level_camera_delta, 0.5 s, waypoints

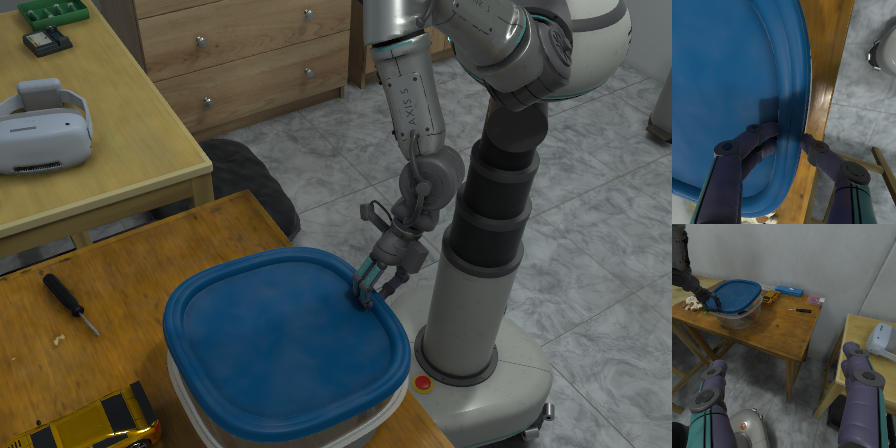R 52 415 1038, -51 41 -75, -84 -6 54, 83, tips 0 -50 96, 8 49 97, -8 49 97. L 63 621 533, -32 93 -19, 79 38 49, 14, tips 0 17 95, 8 -9 97, -8 -9 97. Camera 760, 2 69 73, 100 -3 0

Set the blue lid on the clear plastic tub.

R500500500 L504510497500500498486t500480491i500517491m500517491
